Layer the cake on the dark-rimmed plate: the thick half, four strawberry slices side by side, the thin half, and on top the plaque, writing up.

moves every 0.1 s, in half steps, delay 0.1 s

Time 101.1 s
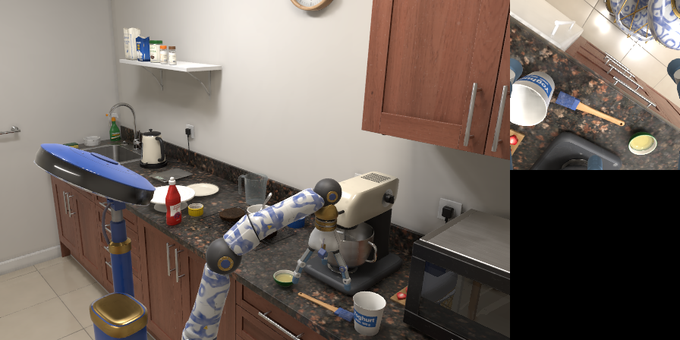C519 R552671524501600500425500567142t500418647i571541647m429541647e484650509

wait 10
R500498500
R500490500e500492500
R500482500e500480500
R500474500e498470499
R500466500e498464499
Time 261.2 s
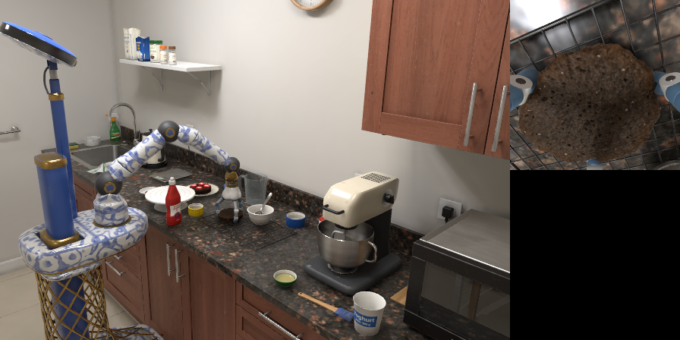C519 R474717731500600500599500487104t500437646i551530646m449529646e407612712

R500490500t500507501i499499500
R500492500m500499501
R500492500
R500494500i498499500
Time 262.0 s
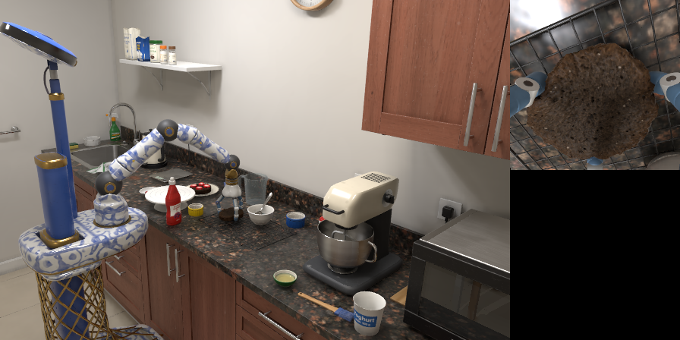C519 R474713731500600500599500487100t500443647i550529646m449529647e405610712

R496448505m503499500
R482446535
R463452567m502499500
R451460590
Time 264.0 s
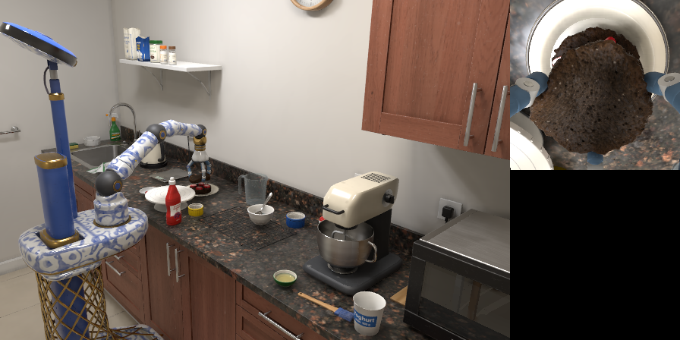C519 R424699821500600499599500487098t500443647i549529646m450529647e382627752

hold
hold
hold
hold
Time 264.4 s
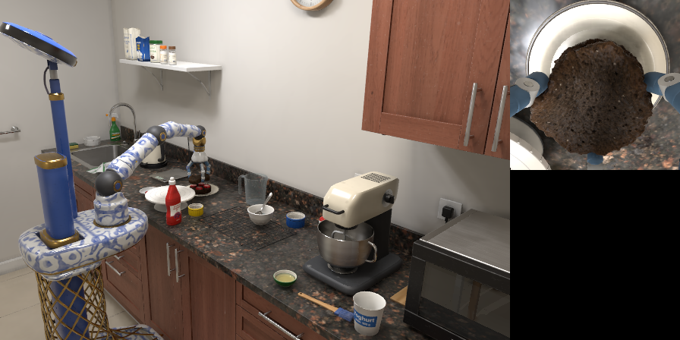C519 R423700822500600500599500487098t500443647i549529646m450529647e382627753

R500506500
R502514501
R502524501
R502530501
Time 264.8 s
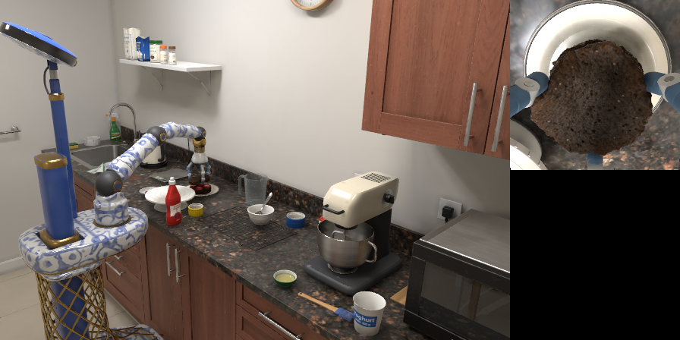C519 R424703823500600500599500487098t500443647i549528646m450529647e383628753

R502528501
R502524501t500498500i501501500m499500500
R500520500i502501500
R500518500t500496500i504502501m497501500
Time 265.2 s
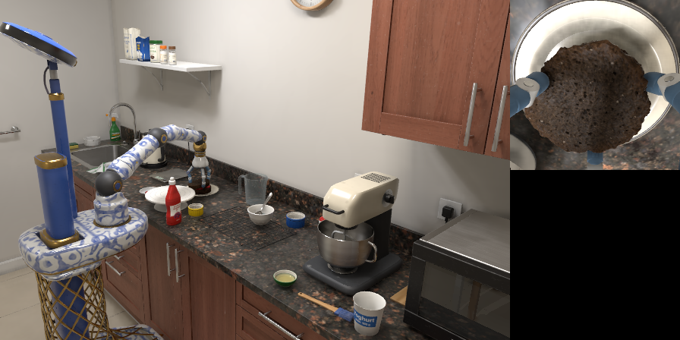C519 R424708823500600500599500487100t500442647i550529646m450529647e383630754

Rt500491499i507504500m492505499
R500504500t500485499i511506500m488507499
Rt500484499m490506500
Rt500487499i506504500
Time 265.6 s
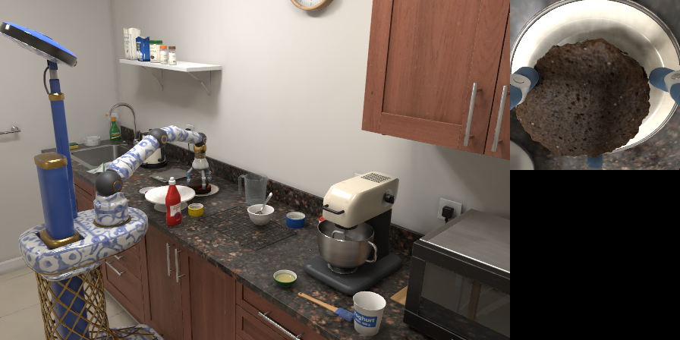C519 R424710823500600500599500487125t500427646i560534647m439535646e383631754

Rt500496500
Rt500504501i501501500
Rt500506501
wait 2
Rt500501500
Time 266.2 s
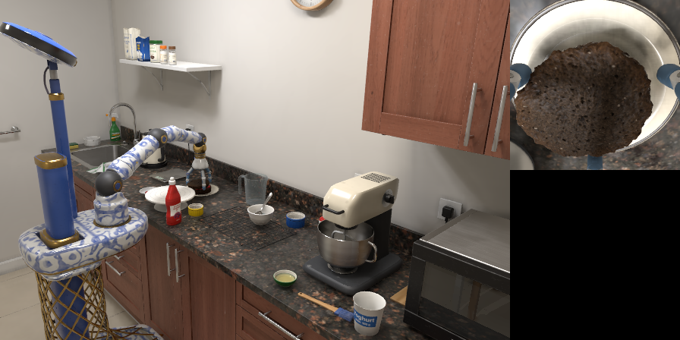C519 R424710823500600500599500487128t500428646i562536647m437536647e383631754

hold
R500498500
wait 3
R504500499
R506500500
R508500500
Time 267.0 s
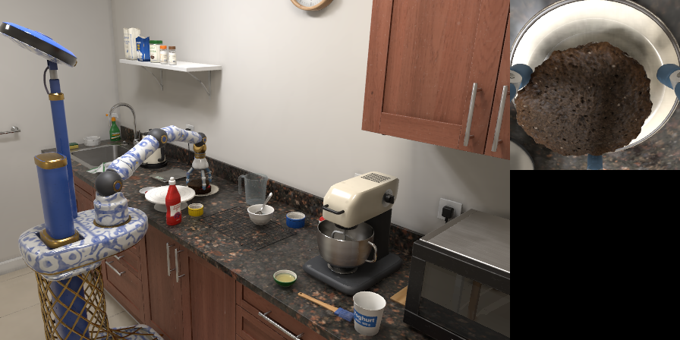C519 R424710823500600500599500487128t500428646i562536647m437536647e383631754

R510498503
R510498503
R508500500t500497501i503501500m498501500
R504500499t500493500i505503500m495503500
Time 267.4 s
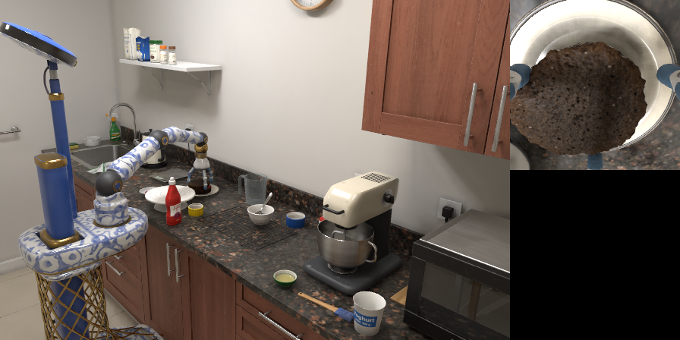C519 R426709823500600500599500487129t500427646i562536647m437536647e385633755

Rt500493500
hold
Rt500500501
Rt500502500
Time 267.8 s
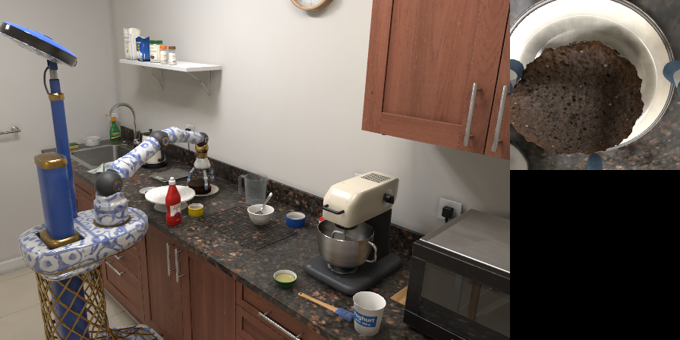C519 R426709823500600500599500487141t500420647i567539647m432539647e385633755

hold
hold
R500498500
hold
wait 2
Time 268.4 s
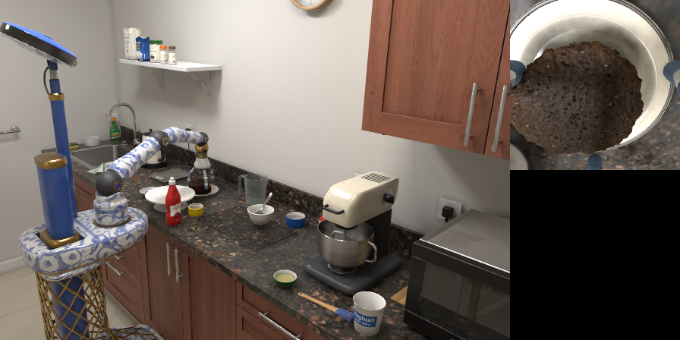C519 R426709823500600500599500487140t500422646i567539647m432539647e385633755

R504502499
R508506500
R510506501
R510506501
hold
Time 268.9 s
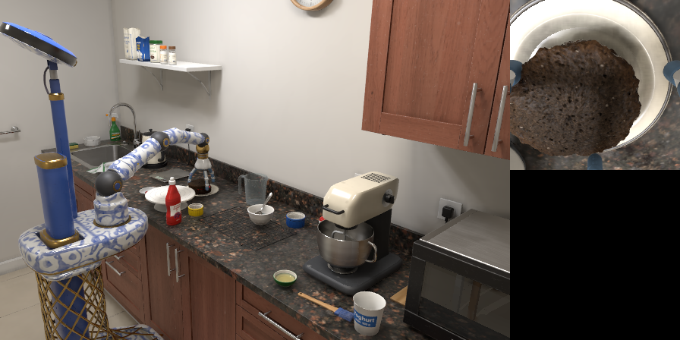C519 R428710823500600500599500487141t500421646i567539647m432539647e386636755

Rt500501501
R496500499t500502501
R490500499
R488500499
